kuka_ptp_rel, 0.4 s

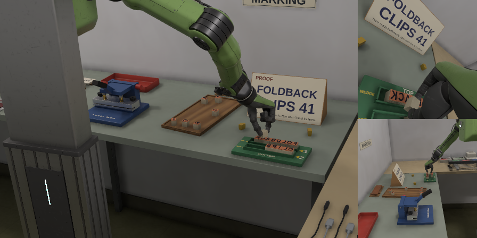R joints -47 66 97 -36 82, 260 -553 78, -10 -18 -98, 86 -51 1, 8, tips 15 31 124, 15 63 125, 7 45 63, -11 44 55. Torso joints 853. Base. Camera -1240 -893 813, 84 36 -41, 36 -93 -6

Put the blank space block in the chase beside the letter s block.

PTP_REL {A1 -6.29, A2 4.91, A3 -6.97, A4 21.71, A5 -6.95}
GRIP(0.0)
